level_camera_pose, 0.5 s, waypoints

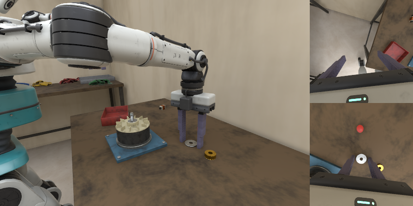R 108 280 469, 0 100 0, 75 0 -67, 54. L -351 53 968, 0 100 0, 78 0 -63, 128. Base. Camera 292, -1 29 96, 100 5 0
R527570367500600500575500433054 L412513492500600500578500437128 B500500500

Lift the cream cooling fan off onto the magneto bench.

R518552369500600500576500435048
